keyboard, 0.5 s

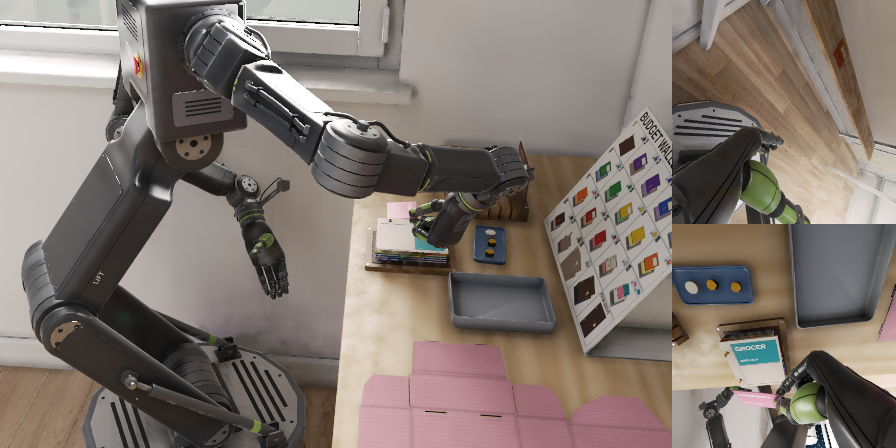R 165 725 1257, -67 25 70, 4 95 -30, 0, tips 15 41 124, 17 52 125, 6 46 63, -10 43 56, -22 42 51. L -112 1008 1490, 2 8 -100, -54 -84 -7, 96, tips 15 12 123, 21 -106 124, 4 -106 125, -13 -107 122, -28 -104 102. Base. Camera 1616, 2 51 86, 100 -3 0

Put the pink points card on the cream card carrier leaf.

R> a6 f34 s20 j2
